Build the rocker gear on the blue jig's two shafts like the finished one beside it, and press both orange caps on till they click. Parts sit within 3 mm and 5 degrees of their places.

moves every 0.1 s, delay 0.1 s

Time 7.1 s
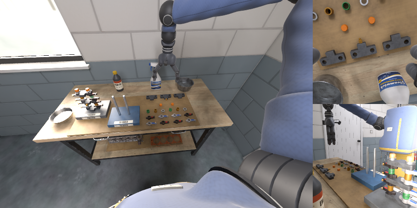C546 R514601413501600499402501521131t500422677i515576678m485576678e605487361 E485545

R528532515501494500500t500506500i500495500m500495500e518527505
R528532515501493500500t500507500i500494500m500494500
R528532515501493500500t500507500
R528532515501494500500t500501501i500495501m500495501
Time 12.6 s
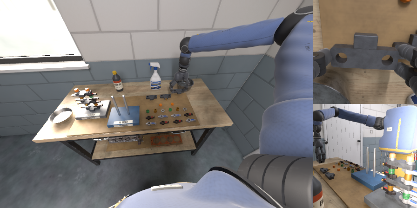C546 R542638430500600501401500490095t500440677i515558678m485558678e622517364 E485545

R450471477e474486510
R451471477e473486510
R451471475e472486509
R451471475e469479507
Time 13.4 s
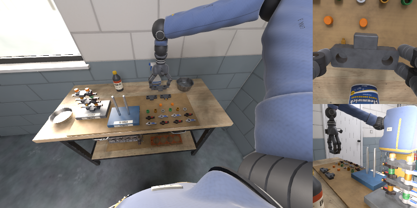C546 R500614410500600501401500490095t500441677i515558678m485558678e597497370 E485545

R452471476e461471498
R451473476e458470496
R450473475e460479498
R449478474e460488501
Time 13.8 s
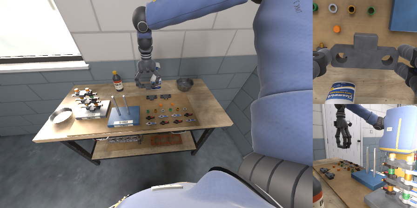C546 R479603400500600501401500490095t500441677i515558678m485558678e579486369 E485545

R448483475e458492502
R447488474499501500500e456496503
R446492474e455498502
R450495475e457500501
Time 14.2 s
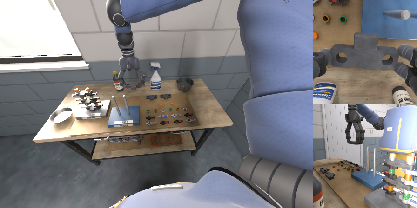C546 R457596390501600500400501491095t500441677i515558678m485558678e560480369 E485545

R456496478e463501501
R468496483e473502501
R479497489e484503501
R490498494e493503501
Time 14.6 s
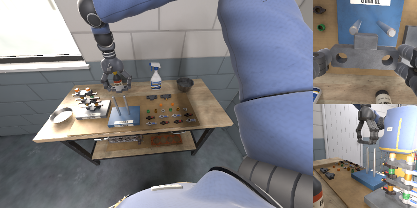C546 R439595381501600500400501491095t500441677i515558678m485558678e544480369 E485545

Re499502501
hold
hold
R500501492
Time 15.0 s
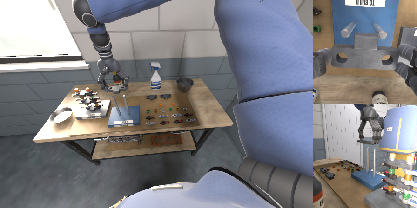C546 R436595379500600500400500491095t500441677i515558678m485558678e542480369 E485545

R502505485
R503507483
R502508485500499501500
R501509490
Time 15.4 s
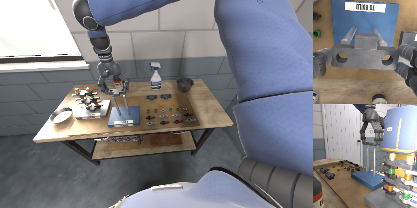C546 R437597375500600500400500491095t500441677i515558678m485558678e543481370 E485545

R500510495500500500500
R499511499e496506503
R499513499
R499518497504500500500
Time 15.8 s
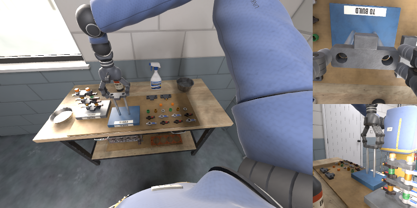C546 R437602373500600500400500490095t500441677i515558678m485558678e542484371 E485545

R500523497509500501500
R500526496513500501500
R499527496515500501500e482504500
R499528496516500501500e477504499
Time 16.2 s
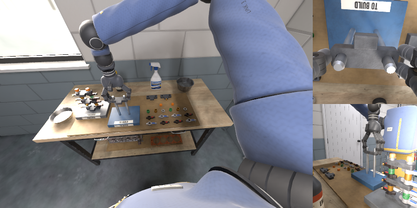C546 R437613372499599511400500490095t500441677i515558678m485558678e539487373 E485545

R499529496516501502500e475508500
R499530496513500502500e476513503
R500531497508500501500e479517505
R500532498e484522507
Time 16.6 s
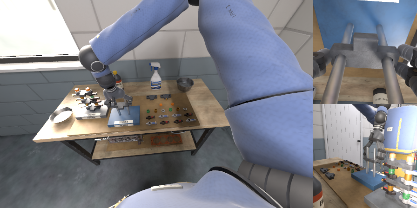C546 R437625372497595532401500490095t500440677i515557678m485557678e529489373 E485545

R500533498e487525508
R500531498501500500500e489524508
R499526498e491521507
R499518498e494517505
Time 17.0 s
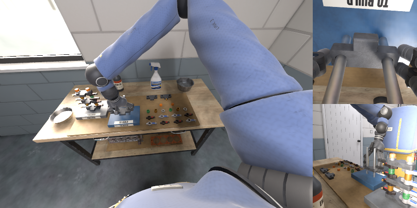C546 R438640372497594535400500490095t500440677i515557678m485558678e523498376 E485545

R500513499t500512500i500491500m500491500e497512504
Rt500504500i500497500m500497500
R499501499t500499500i500501500m500501500
Rt500498500i500502500m500502500
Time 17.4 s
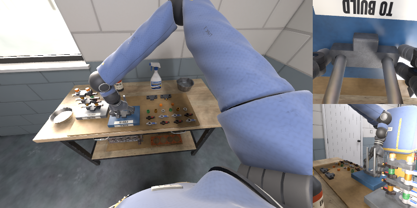C546 R438646372496593535401500490096t500440677i515558678m485558678e521503377 E485545

Rt500497500i500504500m500504500
Rt500496500i500505500m500505500
Rt500496500i500506501
Rt500498500i500506501
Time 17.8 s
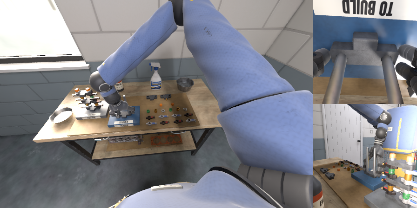C546 R437646372496593535400499490102t500436677i515560678m485561679e521503377 E485545

Ri500506501
hold
Ri500503500
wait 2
R499491498
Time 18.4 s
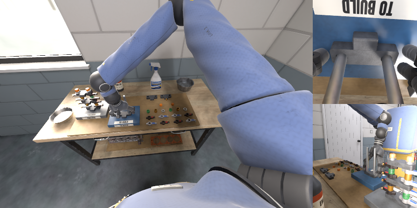C546 R437646372496593535400499490107t500435677i515565678m485563678e521503377 E485545

R500483496t500505500i500498500m500497500
R505478483t500512500i500490500m500489500
R512478470i500489500e504482493
R525482465496500499500t500508500i500489500m500489500e518485497
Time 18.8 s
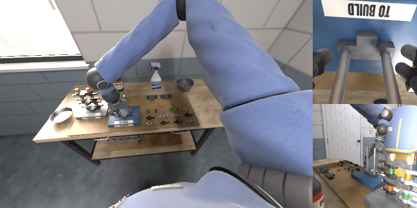C546 R439640367496593536401499490094t500442677i515560678m485557678e523499376 E485545

R538488470492500499500t500504500i500489500m500489500e537487501
R547494487489499499500t500503500i500489500m500488500e557491504
R551497501487496498500t500504500i500488500m500488500e572499506
R552499507489490498500t500511500i500488500m500488500e577506506
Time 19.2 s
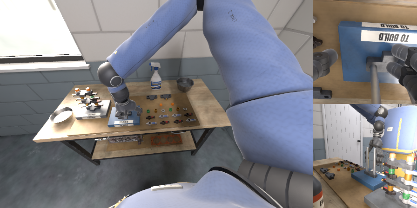C546 R456635359497597525401500488075t500448677i515547678m485544678e536492376 E485545

R550500508492484498500t500512500i500488500m500487500e575509503
R549501508495480498500t500512500i500487500m500487500e571509498
R548501508497478499500t500512500i500487500m500494500e569508493
R549501509498478498500t500512500i500494500m500494500e568509491
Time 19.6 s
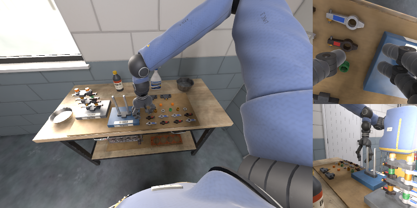C546 R478636362494599513407500464047t500461677i515533679m485529679e568494376 E485545

R549502509498478498500t500507500i500494500e566510488
R549503509498477498500t500504499i500495499m500494499e563510484
R549502509498477498500t500502500i500497500m500499500e559509481
R548501509498478497500t500505499i500496499m500497499
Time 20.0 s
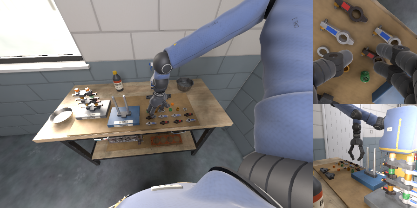C546 R500637366493599508425499434031t500471676i515525678m485524678e596497370 E485545

R548501509499478497500t500501500i500501500m500501500
R548502508499477497500t500501500i500501500e548510478
R548501508499477497500e548515477
R547501508499477497500e552533478
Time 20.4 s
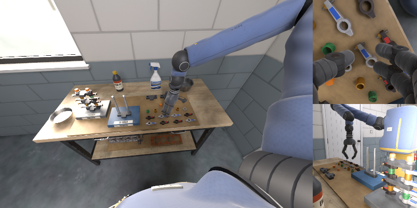C546 R521638370494600503451500413029t500473676i515525678m485524678e619502361 E485545

R548502509500477496500e553547479
R549503509500477496500e546538477
R548505509500477496500e536522476
R539510507501479497500e526515480
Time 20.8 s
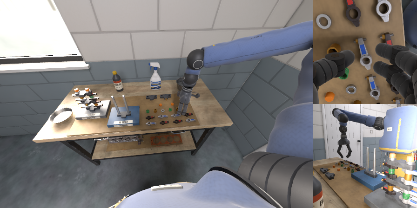C546 R542640375497600500484499401029t500473676i515525678m485524678e641517350 E485545

R528517505501481498500e517514487
R517519503501486498500
R508515501501491499500
R503508500501495499500
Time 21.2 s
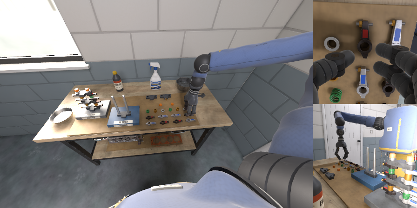C546 R554647377499600500509500400029t500473676i515525678m485524678e649522345 E485545

hold
hold
R500504500500501500500
R500510501500502500500
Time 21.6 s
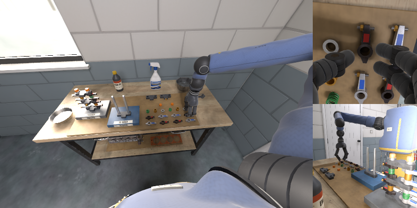C546 R554649377500600500512500401029t500473676i515525678m485524678e649523345 E485545

R500513501
R500512500e503514501
R499506499
hold
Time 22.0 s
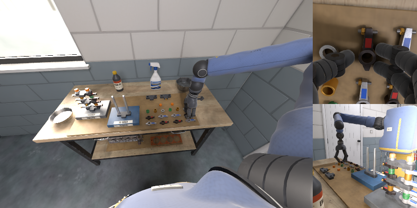C546 R555655378500600500511500401029t500473676i515525678m485524678e649527346 E485545

hold
Rt500504500i500496500m500496500
Rm500495500
Rt500504500i500495500
Rt500504500i500495500m500496500
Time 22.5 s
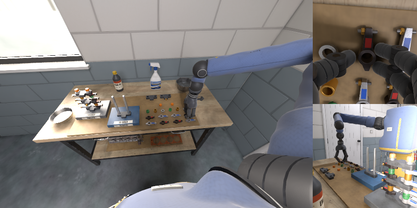C546 R555655378500600500511500401024t500476676i515523678m485522678e649527346 E485545

Rt500504500
Rt500503499i500497499m500497499
R500500499t500507497i500494498m500494498
Rt500511496i500492497m500492497
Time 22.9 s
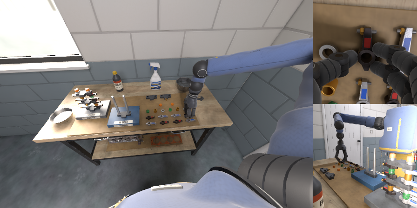C546 R555655378500600500511500401019t500478677i515520678m485519678e649527346 E485545

Rt500510496
Rt500510496i500491497m500492497
hold
hold
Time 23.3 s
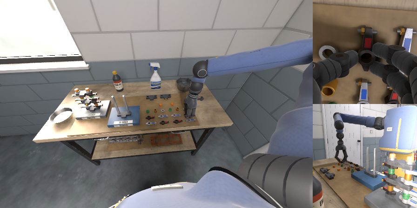C546 R555655378500600500511500401016t500480676i515519678m485517677e649528346 E485545

R499491499t500510497m500493498
R498481499
R492468498
R483460496e494481501
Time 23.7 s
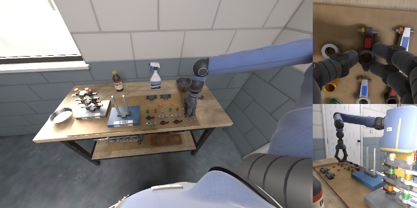C546 R554651378500600500511500401016t500480676i515519678m485517677e649526345 E485545

R467461496e479475513
R452467496e466473524
R446472495e459476528
R445472495e458477526
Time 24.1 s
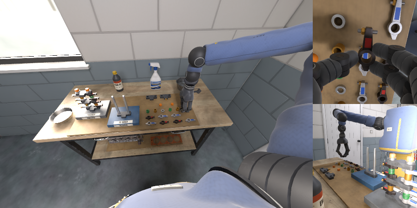C546 R541636377500600501511501401016t500480676i515519678m485517678e640516351 E485545

R446473494e457478523
R447473494e457478520
R447472494e456479518
R446472495e456480516
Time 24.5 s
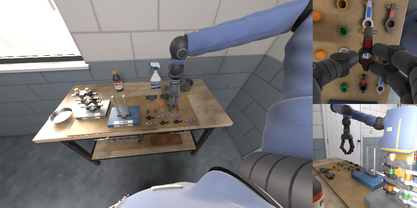C546 R518625375501600501511501401016t500480676i515519678m485517678e619504362 E485545

R445473495499499501500e455481514
R446474495e455482511
R447473494e455482509
R447472494e454483507
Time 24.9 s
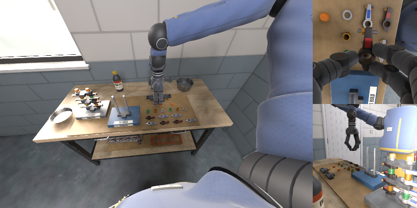C546 R495614373500600500511500401016t500480676i515519678m485517678e598494368 E485545

R446473494e454485506
R446474494e453486504
R445477494e449475496
R444480494500499500500e447471492
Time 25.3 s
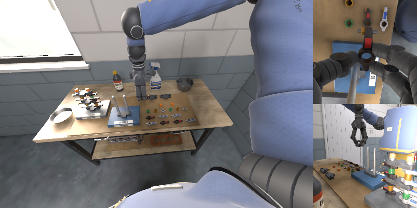C546 R472602371500600500511500401016t500480676i515519678m485517678e576486370 E485545

R447485494e451483495
R453490495e459495500
R465494497e471500501
R478497498
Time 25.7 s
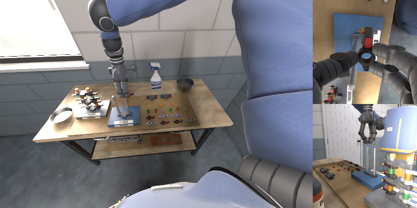C546 R450596369501600500512499401016t500480676i515519678m485517678e554477368 E485545

R490499498
hold
R500498498501500501500
hold
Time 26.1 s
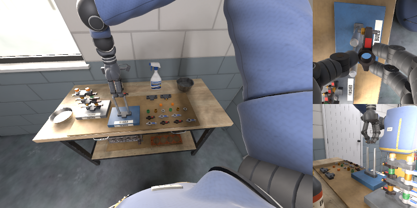C546 R444596368500600500512500401016t500480676i515519678m485517678e549477368 E485545

hold
hold
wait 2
R499500498
hold
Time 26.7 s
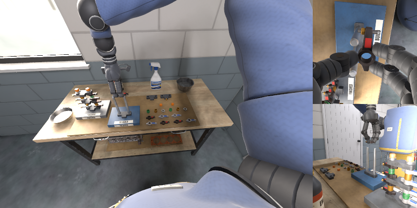C546 R444595368500600500512500401016t500480676i515519678m485517678e549477368 E485545

hold
hold
R502501506t500508497i500492498m500494498
R504505512t500507497i500493498m500495498
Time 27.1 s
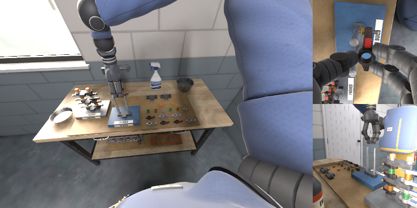C546 R444596369500600500512500401016t500480676i515519678m485517678e549477368 E485545

R504509513t500506498i500494498m500496499
R503510510500499500500
R500509505t500506498i500495498m500497499
R499510500t500505498
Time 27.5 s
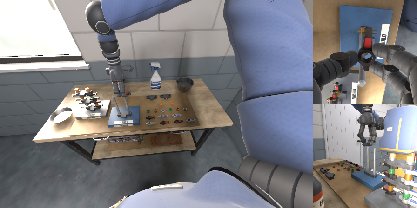C546 R445600374500600500513500401017t500479676i515520678m485518678e550480370 E485545

R499513498
R500517498e499511506
R500522499500500505500e512518510
R501526499499500510500e529528514
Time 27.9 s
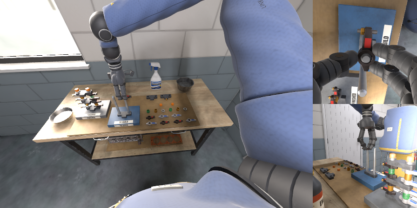C546 R445607374499600500513500401017t500479676i515520678m485518678e550484372 E485545

R503527500498501513500e539536516
R503528500498501514500i500496499e541538514
R502528499499500514500
R502529499499500514500
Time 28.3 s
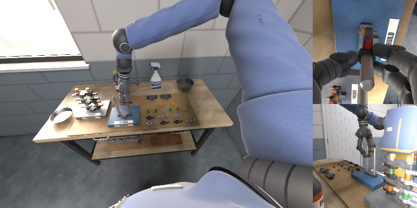C546 R446620374481598497512500401017t500479676i515520678m485518678e563496377 E485545

R502530499499500512500
R501531499499500508500
R500530499500500504500e509526506
R500527499500500502500
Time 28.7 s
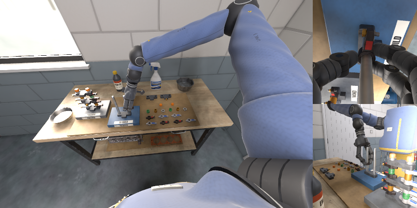C546 R446633374467594496513500401017t500479676i515520678m485518678e576512381 E485545

R499520499
R500513499t500503499i500496499m500497499
R500506499t500501500i500499500m500499500
Rt500499500i500501500m500501500
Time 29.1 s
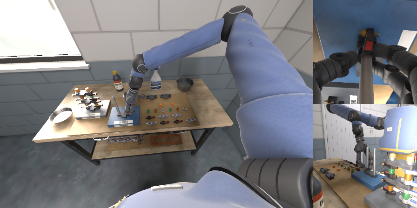C546 R446641374466594496513500401017t500479676i515520678m485518678e576519383 E485545

Rt500498500i500502500m500502500
Rt500497500i500504500m500503500
Rt500496500i500504500m500503500
Rt500498500m500504500
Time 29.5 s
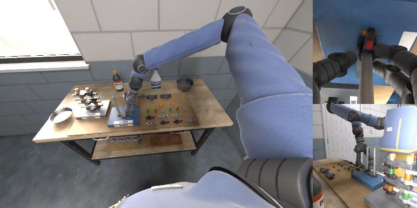C546 R446642374466594496513500401023t500476676i515523678m485521678e576519383 E485545

Rt500498500m500504500
hold
hold
R499499499t500499500
hold
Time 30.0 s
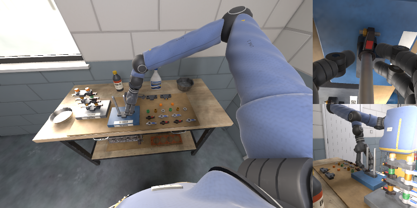C546 R446642374466594496513500401029t500474676i515525678m485525678e576519383 E485545

hold
Rt500495500i500505500m500504499
Ri500506500m500505499
Rm500505500
Rt500498500i500502500
R500499499500500499500
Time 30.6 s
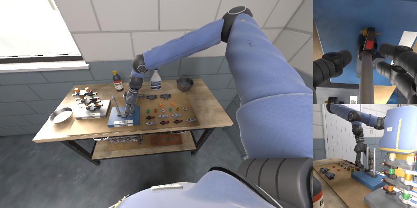C546 R446642374466594496513500401038t500469676i515530678m485530678e576519383 E485545

R505500499500501497500
R510500499501502495500
R514501499501502493500
R516502499501502492500
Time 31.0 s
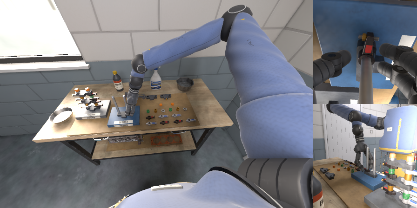C546 R449642374469595497511500401040t500468676i515530678m485531678e575518383 E485545

R517503499501503491500e490489499
R517502499501503491500e489489499
R513501500501501493500e491492499
R510501502500500494500
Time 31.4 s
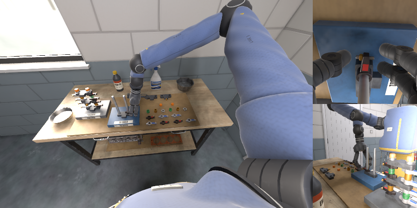C546 R456644374481598499507500400040t500468676i515530678m485531678e571513383 E485545

R505500504500499496500
R500499505500497499500
hold
hold
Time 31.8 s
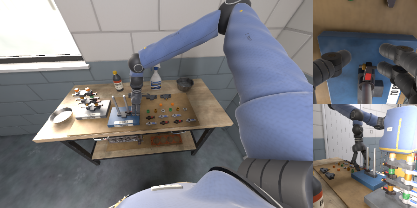C546 R459644377486599498509500400040t500468676i515530678m485531678e570512382 E485545

R499499499
hold
R499498498
R500491497
R503483496
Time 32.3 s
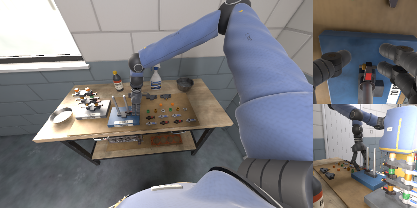C546 R459644377486599498510500401040t500468676i515530678m485531678e569512382 E485545

R516478495
R531478496500500499500t500504500i500496500m500496500e533485489
R545486495500500498500i500495500m500495500
R554496493500500497500t500504500m500495500
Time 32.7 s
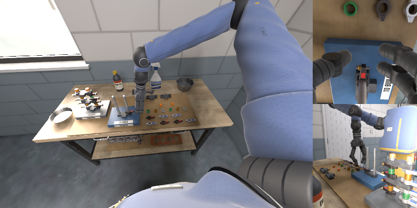C546 R469635375486599499510500400037t500470676i515529678m485529678e578506379 E485545

R558502491500500497500i500499500m500498500e550502486
R558503491500500497500t500505499i500497499m500496499e549503484
R557503490500500497500t500501500i500499500m500499500e548502481
R558503489500501496500t500503499i500497499m500497499
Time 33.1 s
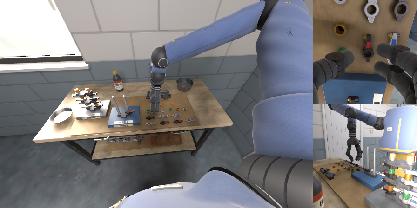C546 R494637372490599499510500400028t500474676i515525677m485525678e599506373 E485545

R557502490501501496500t500499501i500500501m500501501
R558503491500500496500
R558503491500500496500e549509473
R558503491500501496500e547509470
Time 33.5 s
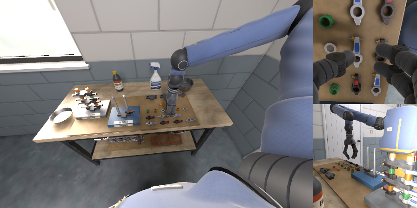C546 R520638369494600499509500400029t500474677i515525678m485525678e621509363 E485545

R557502490500501496500e549512467
R556504491500500496500e548516465
R550512492e539520469
R540520494500501497500e532524477
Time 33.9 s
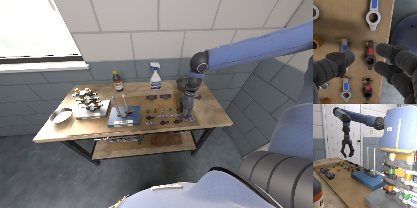C546 R545640365498600500509500400029t500474677i515525678m485525679e643514348 E485545

R526520496e520526487
R513516498e515526493
R504508499e507517497
Re504508498
